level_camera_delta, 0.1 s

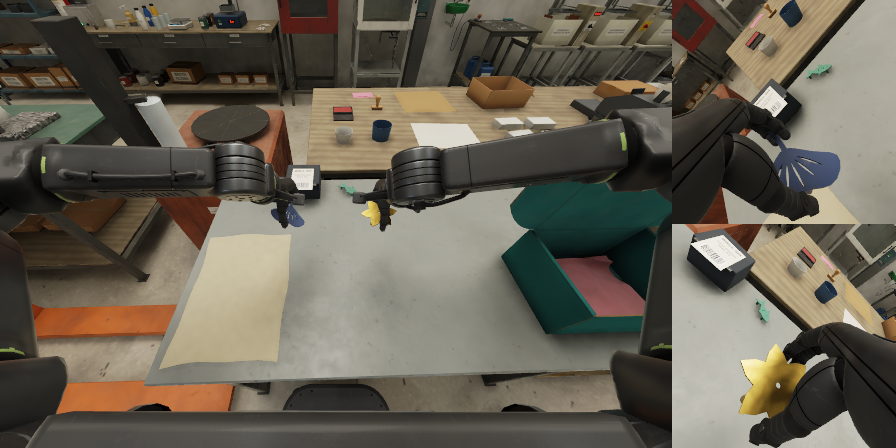R 102 375 344, 0 100 -1, 0 1 100, 59, tips 12 0 105, 20 73 105, 5 70 105, -8 36 47, -18 35 43. L -106 375 350, 0 100 0, -14 0 -99, 60, tips 14 -2 105, 20 -74 106, 6 -77 106, -9 -36 47, -18 -35 43. Base. Head 0 50. Camera 576, 0 77 64, 100 0 0

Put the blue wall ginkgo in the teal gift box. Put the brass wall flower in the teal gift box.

R503499497500500500485t501508501i500495500m500500500r500500500l500500500 L503498497500500500485t501492500i499505500m501503500r500501500l500500500 B472461502 E501500
